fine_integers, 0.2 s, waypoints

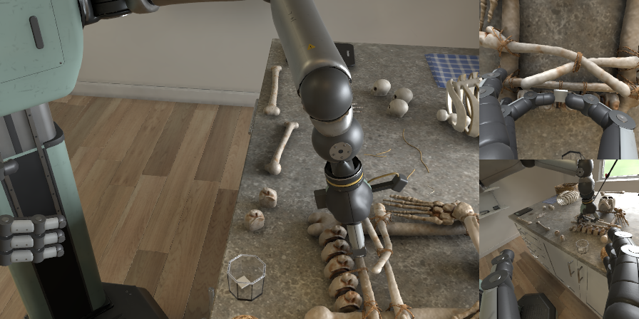R 492 -88 305, -5 97 -24, 99 3 -10, 126, tips 0 -75 145, 23 74 147, 0 74 147, -23 74 147. L 654 382 70, 15 21 -97, 78 -62 -1, 12, tips 0 17 129, 23 -77 145, 0 -13 131, -23 -77 145. Camera 1032 -155 719, -64 48 -60, 60 80 -1
49176,-8843,30455,-13985,-13247,-9852,12610,0,-7530,14509,2303,7362,14674,0,7362,14674,-2303,7362,14674,65354,38196,6952,-27024,-13001,-3415,1229,0,1701,12869,2303,-7720,14488,0,-1298,13053,-2303,-7721,14487

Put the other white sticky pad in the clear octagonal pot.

49177,-8834,30462,-13978,-13259,-9867,12610,0,-7528,14510,2303,7360,14675,0,7360,14675,-2303,7360,14675,65128,37866,8147,-27039,-12861,-3520,0,0,1205,12601,2303,-7727,14481,0,-570,12695,-2303,-7727,14480
